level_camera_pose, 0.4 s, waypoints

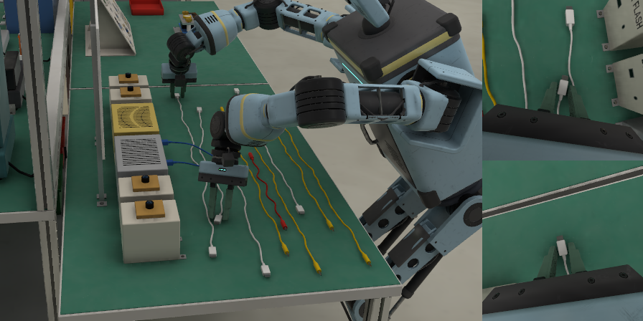R -173 853 2170, -8 91 41, 98 0 19, 23. L -12 853 1406, -7 90 -42, -99 0 17, 23. Base. Camera 868, 2 45 89, 100 -5 0
R457713792492591541598500519023 L497713602493590458401500517023 B500500500

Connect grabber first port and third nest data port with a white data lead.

R457713792492591541598500519000 L497713602493590458401500517000
